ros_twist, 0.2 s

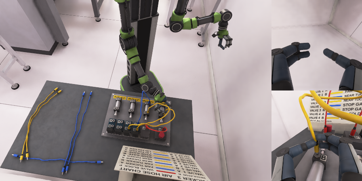R 626 -150 99, 98 -19 -6, -19 -98 5, 0, tips 0 -10 126, 12 5 131, -12 10 130. L 384 480 245, 87 -17 -47, -44 21 -88, 31, tips 0 24 129, 12 -24 130, -12 -24 130. Base. Camera 904 -512 1073, -46 22 -86, 40 92 2

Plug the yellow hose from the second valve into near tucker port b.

right_twist: {linear: {x: -0.005, y: -0.001, z: -0.023}, angular: {x: 0.00, y: 0.00, z: 0.00}}
right_gripper: {position: 0.000}
right_thumb: {thumb_x: 0.000, thumb_y: 0.000, thumb_z: 0.000}
right_index: {index_x: 0.000, index_y: 0.000, index_z: 0.000}
right_middle: {middle_x: 0.000, middle_y: 0.000, middle_z: 0.000}
left_twist: {linear: {x: 0.000, y: 0.000, z: 0.000}, angular: {x: 0.00, y: 0.00, z: 0.00}}
left_gripper: {position: 0.031}
left_thumb: {thumb_x: 0.000, thumb_y: 0.000, thumb_z: 0.000}
left_index: {index_x: 0.000, index_y: 0.000, index_z: 0.000}
left_middle: {middle_x: 0.000, middle_y: 0.000, middle_z: 0.000}
cmd_vel: {linear: {x: 0.000, y: 0.000}, angular: {z: 0.00}}
